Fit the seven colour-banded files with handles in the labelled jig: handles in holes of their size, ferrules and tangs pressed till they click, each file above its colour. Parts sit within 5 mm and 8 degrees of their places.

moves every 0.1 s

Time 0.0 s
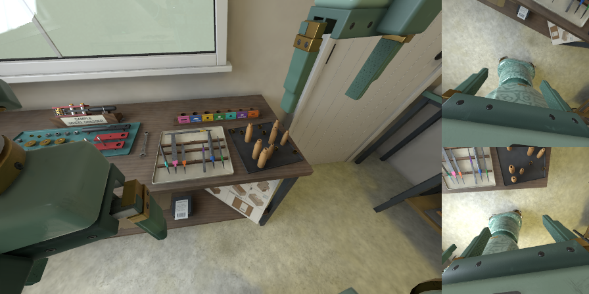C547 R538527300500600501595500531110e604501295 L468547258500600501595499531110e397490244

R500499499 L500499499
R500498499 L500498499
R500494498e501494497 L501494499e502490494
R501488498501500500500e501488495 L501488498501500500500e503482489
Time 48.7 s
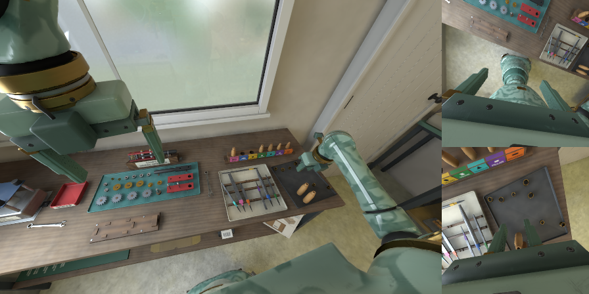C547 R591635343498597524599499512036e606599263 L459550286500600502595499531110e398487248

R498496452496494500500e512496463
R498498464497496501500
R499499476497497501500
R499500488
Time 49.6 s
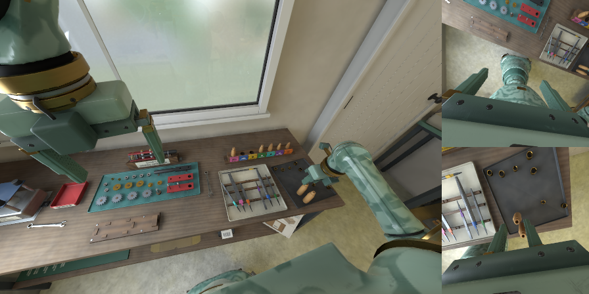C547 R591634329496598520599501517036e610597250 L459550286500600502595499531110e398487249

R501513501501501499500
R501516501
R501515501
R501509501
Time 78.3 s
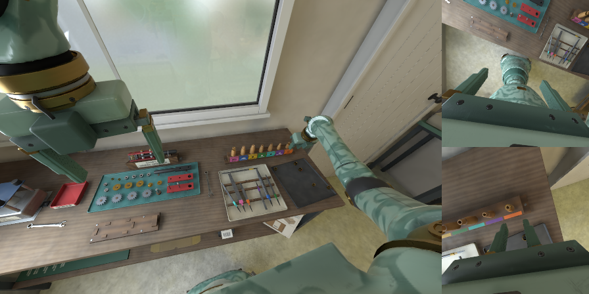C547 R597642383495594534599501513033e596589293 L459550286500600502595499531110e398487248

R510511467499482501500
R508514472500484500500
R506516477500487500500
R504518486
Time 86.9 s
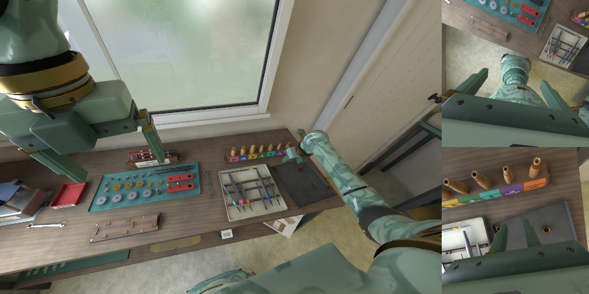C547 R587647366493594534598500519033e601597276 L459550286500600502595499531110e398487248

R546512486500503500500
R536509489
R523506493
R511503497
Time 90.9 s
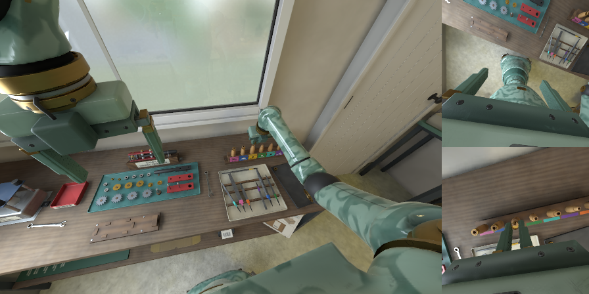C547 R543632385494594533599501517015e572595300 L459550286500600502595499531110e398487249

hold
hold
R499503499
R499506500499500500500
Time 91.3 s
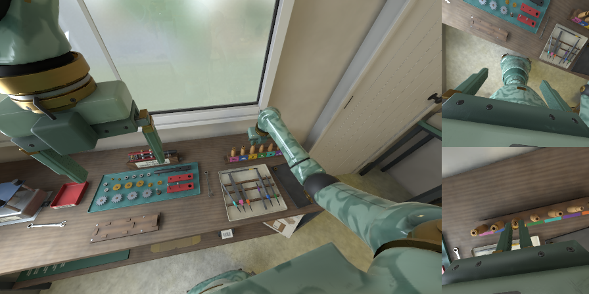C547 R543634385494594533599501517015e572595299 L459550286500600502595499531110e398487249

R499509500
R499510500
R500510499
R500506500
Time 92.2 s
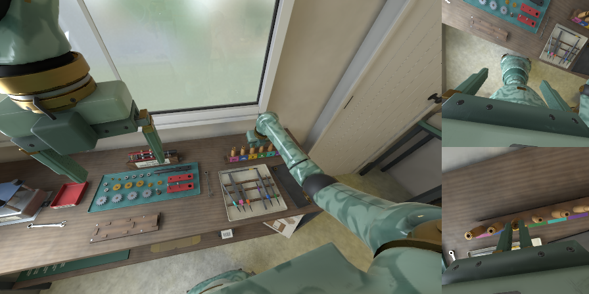C547 R542638385494594533599501517015e571595299 L459550286500600502595499531110e398487249

R501516499
R501521498
R501526499
R501526499
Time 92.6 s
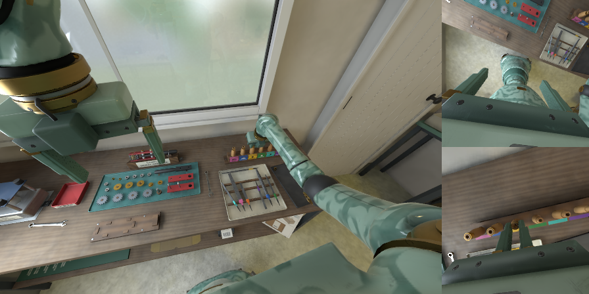C546 R543640387493593536599501516016e572596300 L459550287500600502595499531110e398488250

hold
R501522498
hold
R501520498
R500512498
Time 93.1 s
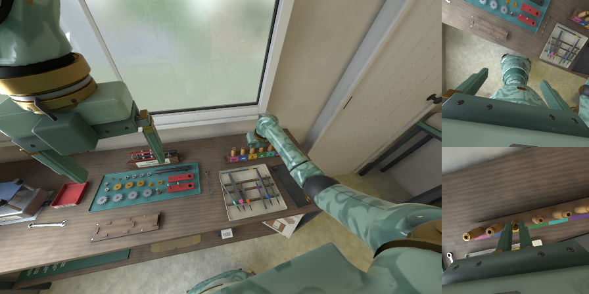C546 R543640386493593536599501516015e572596300 L459550287500600502595499531110e398488250

R500504499
R500501499
R500499499498500500516
R500498498
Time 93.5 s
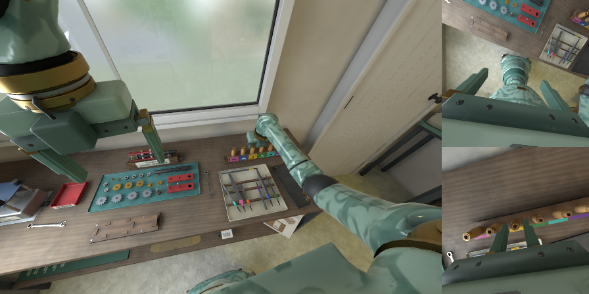C547 R543640385494594533599501516031e571596299 L459550286500600502595499531110e398487248

R500496499
R500492500
R502486499
R508484495
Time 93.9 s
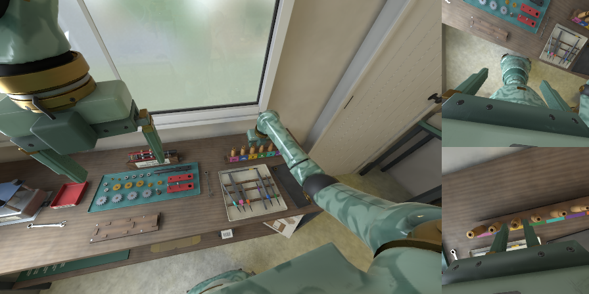C547 R543635384494594533599501516031e572595299 L459550286500600502595499531110e398487248

R515488489
R527497481
R537506475
R541511472
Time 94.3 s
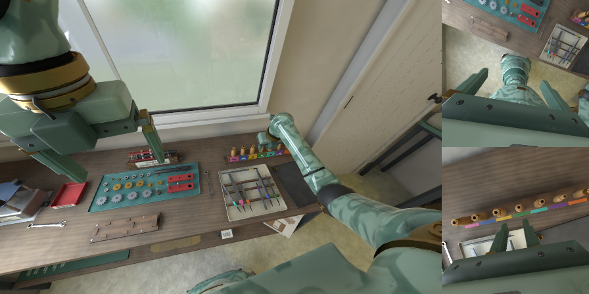C547 R553635378494594533599501516031e581598292 L459550286500600502595499531110e398487248

R542512472
R542512472
R543513471
R542513471e528501466
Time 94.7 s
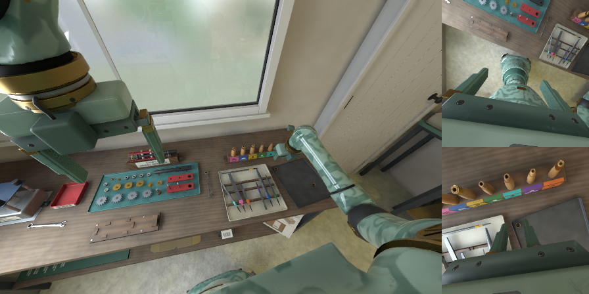C547 R572640366494594533599501516031e595600279 L459550286500600502595499531110e398488248

R542512472e525499467
R542512472e524496467
R542512472e522494467
R541512472e519494468
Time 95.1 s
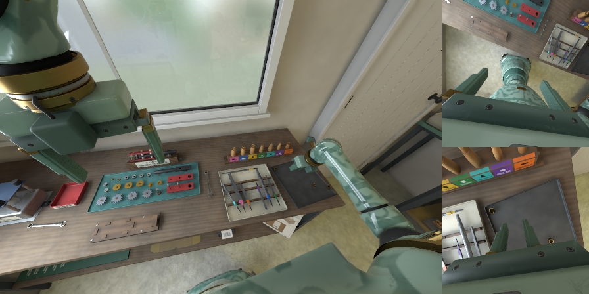C547 R589645354494594533599501516031e606598264 L459550286500600502595499531110e398487248

R542512472e516493469
R541512473e513493471
R538511475e510494474
R528509481
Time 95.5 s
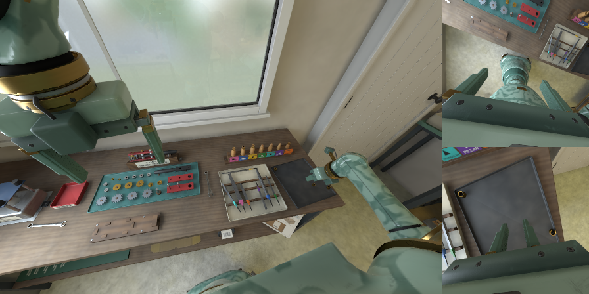C547 R608650342494594533599501516031e611596252 L459550286500600502595499531110e398487249

R518505487500500500500
R509502494
R503501498
hold
hold
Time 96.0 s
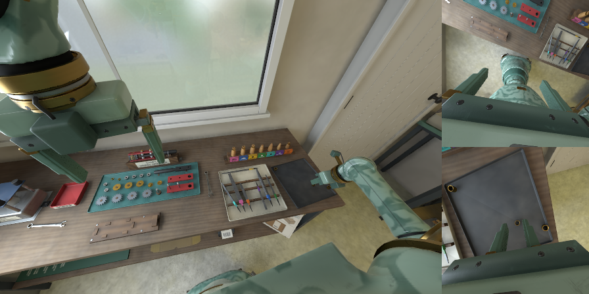C547 R612652340494594533599501516031e613595249 L459550286500600502595499531110e398487248

R500506500
R501513500
R501517500
R501516499501500499500
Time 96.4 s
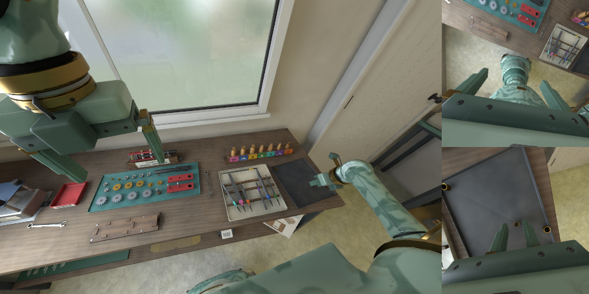C547 R612656340494594533599501516031e611596249 L459550286500600502595499531110e398487248

R501510499
hold
hold
R500499500500500500469
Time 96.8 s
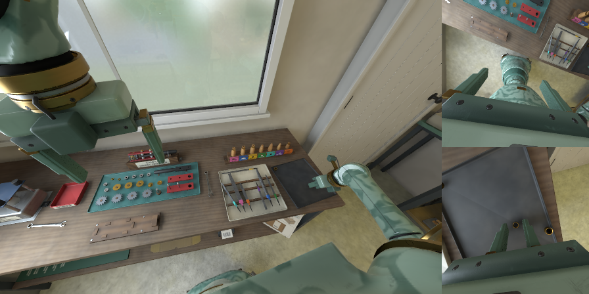C547 R612659340495594534599500516031e610597249 L459550286500600502595499531110e398487249

hold
hold
hold
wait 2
R500495500
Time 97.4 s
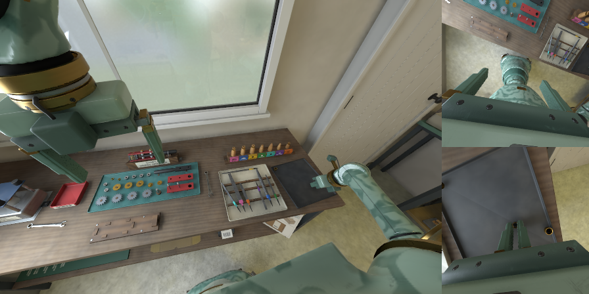C547 R612659340495594534599500516011e610597249 L459550286500600502595499531110e398487248

R498490502
R493486511500501500500
R487485522500502500500
R481484533500502500500e493503532
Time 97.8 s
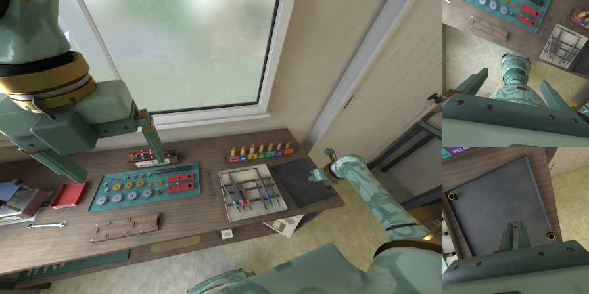C547 R608653346495594534599500514011e611596253 L459550286500600502595499531110e398487249

R478485539500503501500e488503538
R476485542500503500500e486502541
R476484542500503500500e484500542
R476485541500503500500e481498541
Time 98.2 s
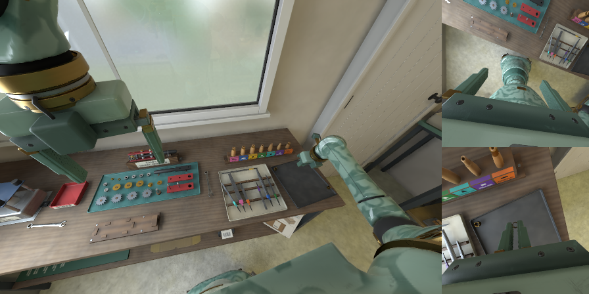C547 R599647361496594534599500511011e605597270 L459550286500600502595500531110e398487248

R476484542501503500500e478496541
R476485541501503500500
R476485540500503500500
R477485540500503500500
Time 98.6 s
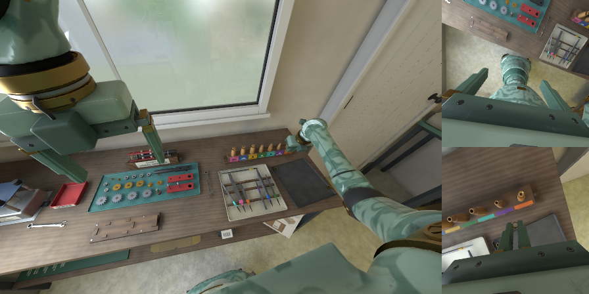C547 R588641381497594533600501506011e595594288 L459550286500600502595499531110e398487248

R479486537501503500500
R484489528
R490492517501501500500
R495496507
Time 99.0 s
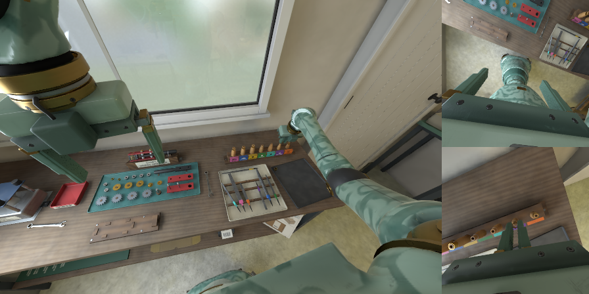C547 R582636392498594534600501504011e586589300 L459550286500600502595499531110e398487248

hold
hold
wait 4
R501500500
hold
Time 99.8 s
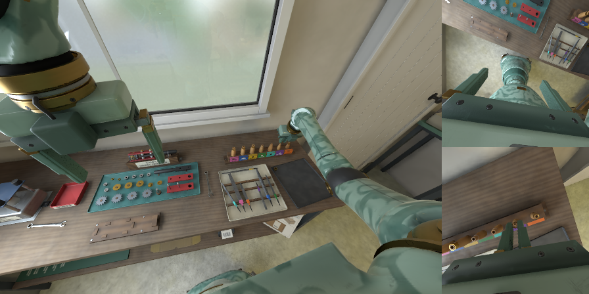C547 R582637392498594534600501504011e586589300 L459550286500600502595499531110e398487248

hold
R500499499
R499501499
R498503500499501500500
R497506500
R498509500500500500500
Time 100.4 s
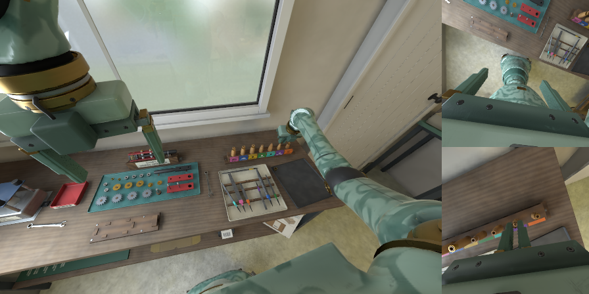C547 R581638392498594533600501503011e585589301 L459550286500600502595499531110e398487248

R499511499
R500508499
R500505499
hold
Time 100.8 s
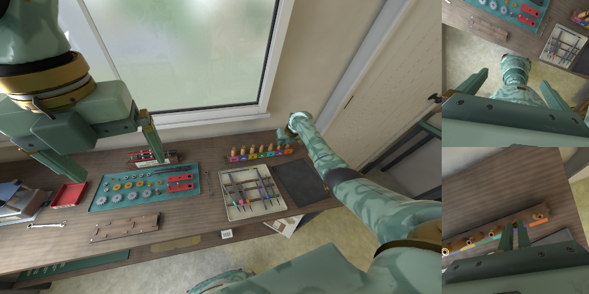C547 R581642392498594534600501503011e584589300 L459550286500600502595499531110e398487248

hold
hold
R500508500
R500516500
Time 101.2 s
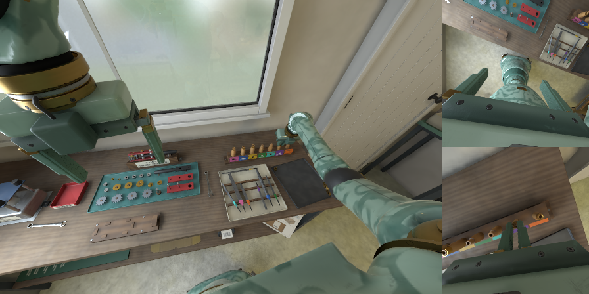C547 R581642392498594534600501503011e584589301 L459550286500600502595499531110e398487249

R500522498
R500527498
R501528498
hold
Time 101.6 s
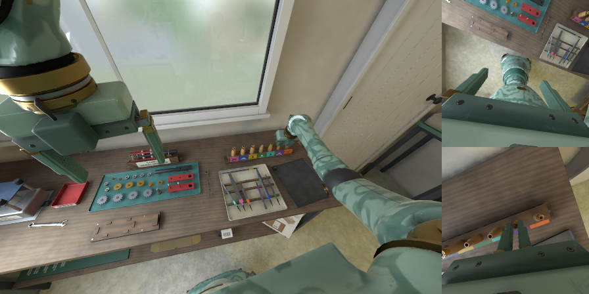C546 R581644394498593537600501503012e585590302 L459550287500600502595499531110e398488250

hold
hold
R500513498
R500505498
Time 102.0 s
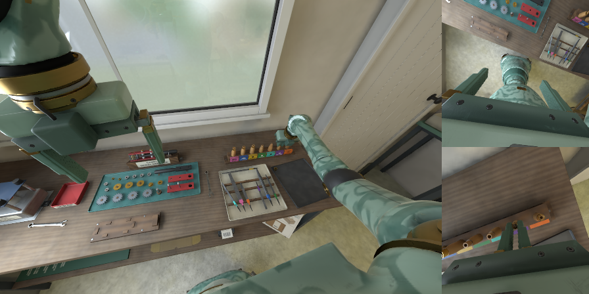C547 R581644393499593536600500503011e584590301 L459550286500600502595499531110e398488249

R500501498
R500500498498500500514
R500499498
R500497499499500500517
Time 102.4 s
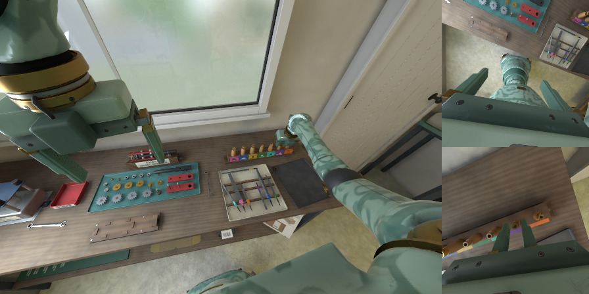C547 R581644392499594534600500503030e584590300 L459550286500600502595499531110e398487249

R500490500
R501484498500501500500
R507484490501506500500
R516489481501512499500
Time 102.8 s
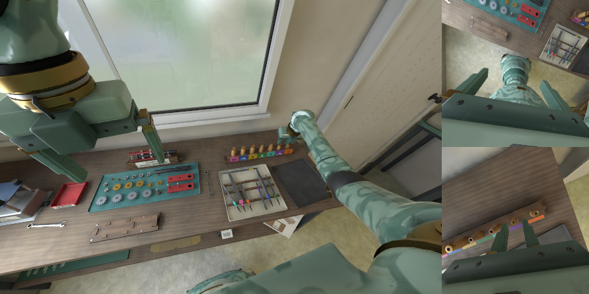C547 R583638389501594535600500497030e586590299 L459550286500600502595499531110e398487248

R527498470502520498500
R534507460502526498500
R537512455503529498500
R539513453503530498500
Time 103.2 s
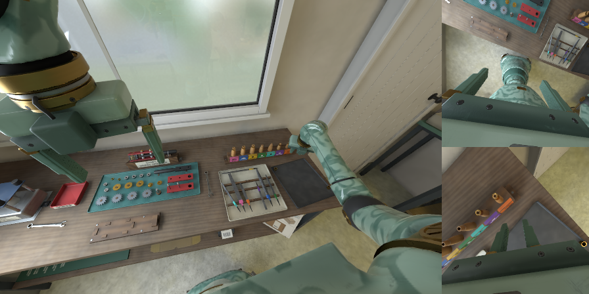C547 R595640375514593535594499466030e594598284 L459550286500600502595499531110e398487248

R540513453503531498500
R540513453503531498500
R539513453503530497500
R538513453502530497500
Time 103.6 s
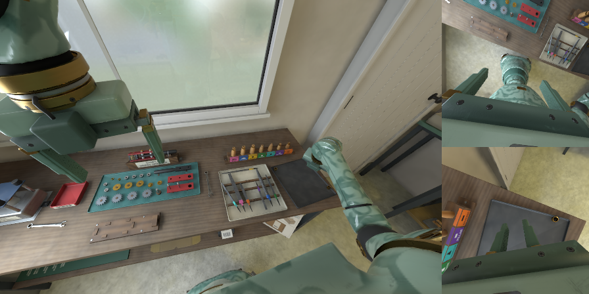C547 R614646353533590528566499425030e597603267 L459550286500600502595499531110e398487248

R537513453502530498500
R535512457503528498500
R527509466502521498500
R516505478501513498500
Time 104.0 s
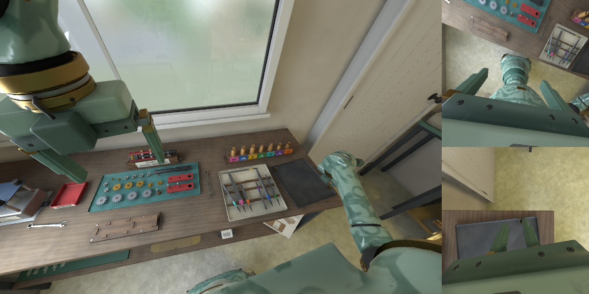C547 R626650338542589519539501408030e595607256 L459550286500600502595499531110e398487249

R508503489500507499500
hold
hold
hold
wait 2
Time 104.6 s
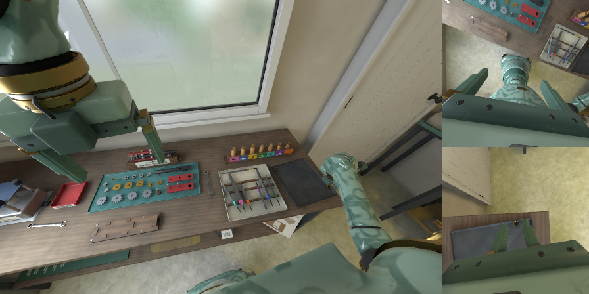C547 R628651336544588516533501406030e594608255 L459550286500600502595499531110e398487249

R499500500
hold
hold
hold
R500507500
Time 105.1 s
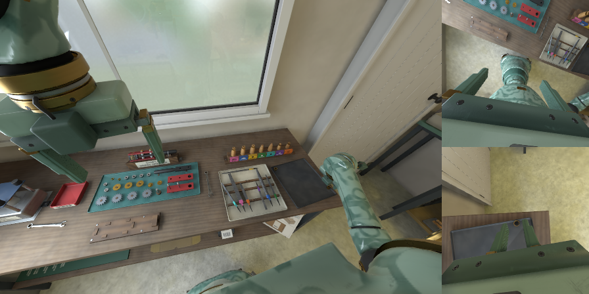C547 R628651336544588516533501406030e594608255 L459550286500600502595499531110e398487249

R500515500
R501518500
R501516500
R500510500500500500500
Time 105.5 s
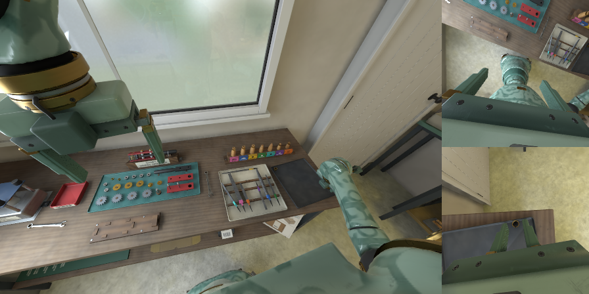C547 R628658336544588516533500406030e594608255 L459550286500600502595499531110e398487248

hold
R500500500
R500500500500500500470
hold
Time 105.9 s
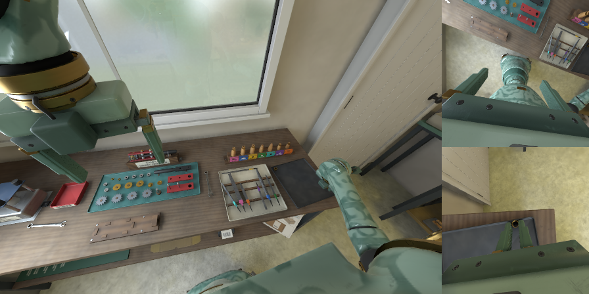C547 R628659336544588516533500406013e594608255 L459550286500600502595499531110e398487249

R500499500
hold
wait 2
R499494500
R497489502
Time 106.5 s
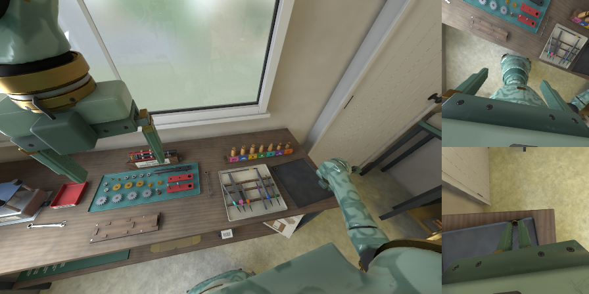C547 R628658336544588516533500406013e594608255 L459550286500600502595499531110e398487248

R487487509500498500500
R476486517500496500500e492502513
R465486524500495500500e487503519
R460487528500495500500e482503524
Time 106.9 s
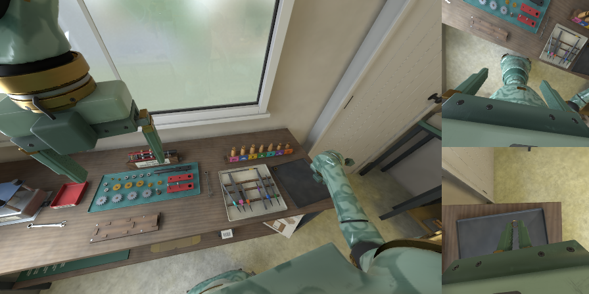C547 R619652342543588518538500407013e590609260 L459550286500600502595499531110e398487249

R457488530500494500500
R458488530500494500500
R458488529500494500500
R458488529500494500500
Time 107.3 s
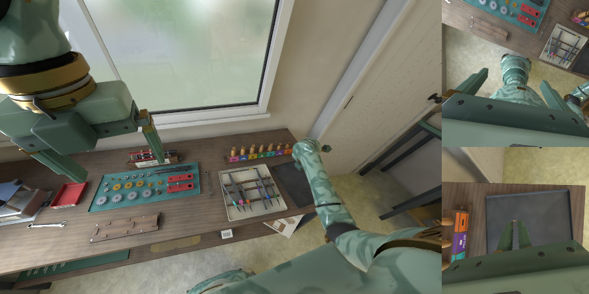C547 R600647355542588521545500411013e580609272 L459550286500600502595499531110e398487249

R458488529501494500500
R457488530501494501500e479493527
R457488529500494501500e480491528
R458487529500494500500
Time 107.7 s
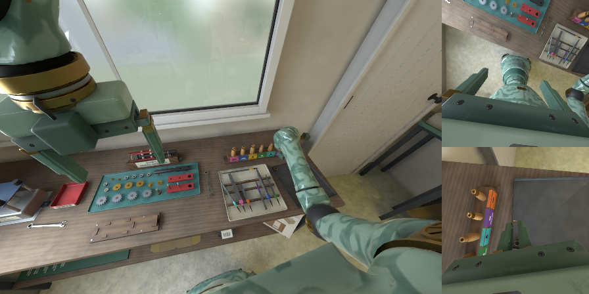C547 R582642368539588525553500415012e571607283 L459550286500600502595499531110e398487249

R457487530501494500500
R457487530501494500500
R459488529500494500500
R462489526500494501500
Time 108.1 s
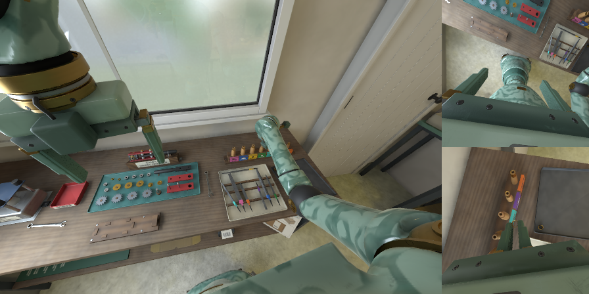C547 R564637381538588528560500420012e560600295 L459550286500600502595499531110e398487249

R471491520501496501500
R481494513501498500500
R491497506500499500500
hold
